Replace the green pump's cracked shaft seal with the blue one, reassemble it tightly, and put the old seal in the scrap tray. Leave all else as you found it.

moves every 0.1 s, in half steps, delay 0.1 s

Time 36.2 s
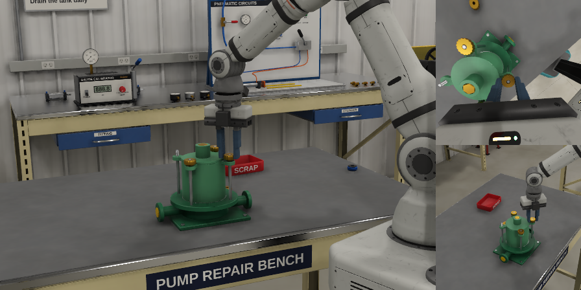C513 R505593621500600500598500482028e567487571

R496500502500380500500
R494500502500380500500
R494500502500380500500
R492500502500378500500
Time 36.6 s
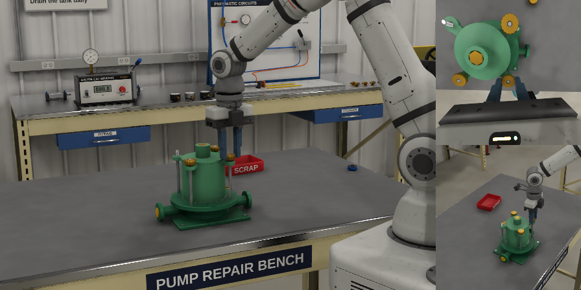C513 R506593621500600500577500563028e567487571

R492500502500378500500
R490500500500380500500
R490500498500380502500
R490500498500380502500
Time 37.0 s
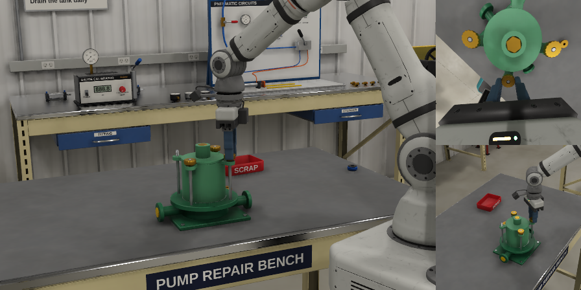C513 R506593621501600500512500599028e567487572

R490500496498378502500
R490500496498378502500
R490500494498380502500
R492500494498380500500
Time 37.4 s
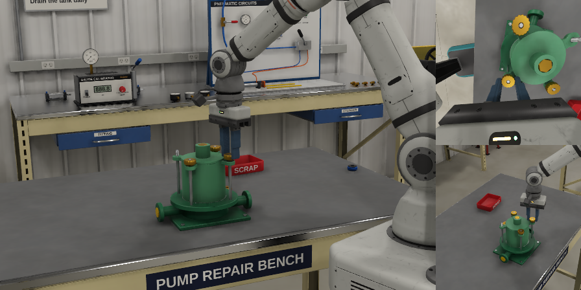C513 R506593622501600501432500573028e567487572

R492500492498380500500
R494498492498380500500
R494498492498380500500
R496498492498386500510
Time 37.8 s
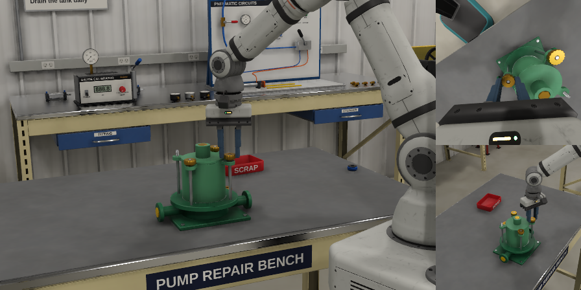C513 R505593622500600501400500495028e567487571

R498498492498426500509
hold
hold
R500500500498508498500
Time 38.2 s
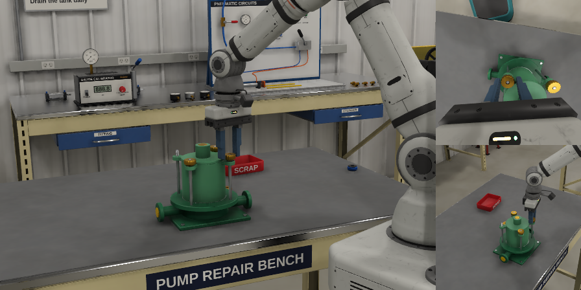C513 R505593621499600501417500444037e567487571

R500502502500548500500
R498500500500592500500
R500498498500616500500
R500500500500620500500
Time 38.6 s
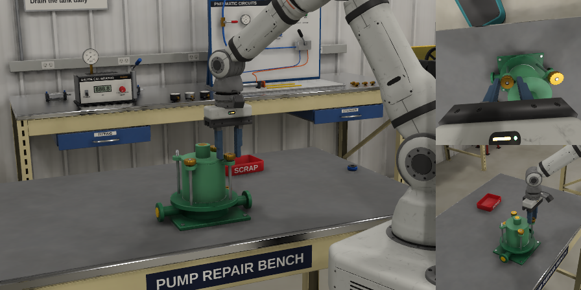C513 R505593621500600500403500475037e567487571

R500500500500620500500
R500500500500620500500
R502500500500620500500
R502500500500620500500
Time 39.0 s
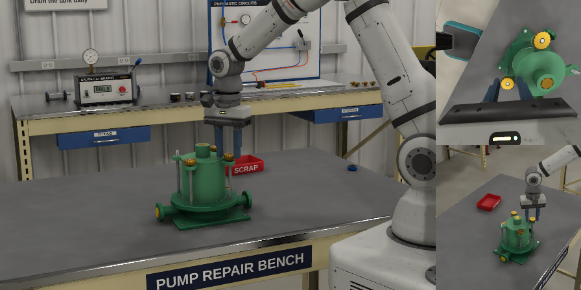C513 R505593621500600500425500566037e567487572

R500498500500620500500
R500498500500620500500
R500500498500620500500
R500500498500620500500
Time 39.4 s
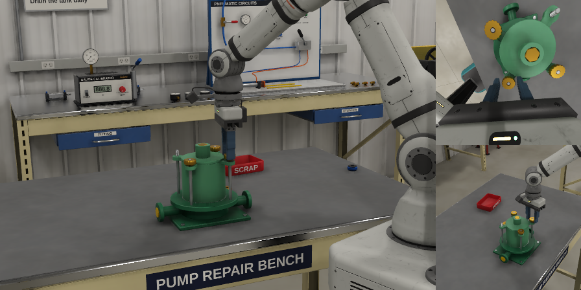C513 R505593621500600500492500600037e567487572

R500500500500618500500
R500500500500618500500
R500500500500620500500
R500500500500620500500
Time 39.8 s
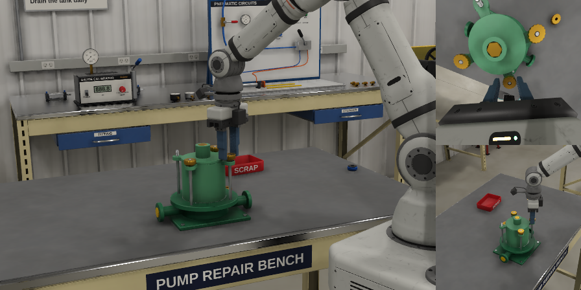C513 R505593621500600500578500563037e567487572

R500500500500620500500
R500500500500620500500
R500498500500620500500
R500498500502620500500
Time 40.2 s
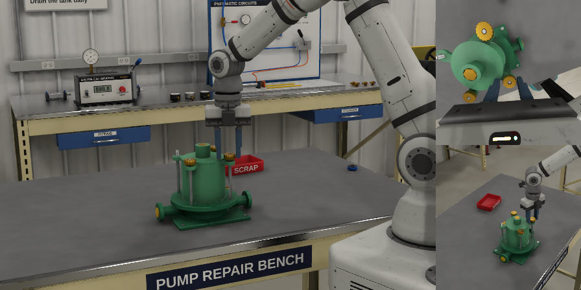C513 R505593621500600500598500481037e567487572

R500500500502620500500
R500500498500612500481
R502500500500572500500
hold
